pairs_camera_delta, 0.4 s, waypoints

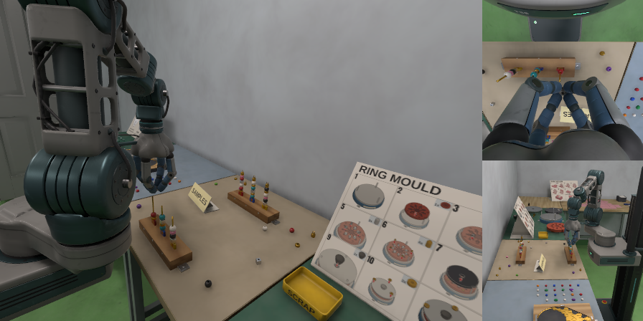R -249 73 676, -6 95 32, 7 -32 95, 12, tips 0 -16 157, 16 0 157, 0 15 157, -15 0 158. Base. Camera 442, 7 -95 -31

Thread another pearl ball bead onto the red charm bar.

position x=-6 y=+7 z=-10 rotation rx=-0.6 ry=-0.5 rz=+0.1 grip=-12 thumb thumb_x=+0 thumb_y=+4 thumb_z=-2 index index_x=-7 index_y=+0 index_z=-3 middle middle_x=+0 middle_y=-6 middle_z=-3 ring ring_x=+7 ring_y=+0 ring_z=-4 | base forward=+0 left=+0 turn_left=+0.0
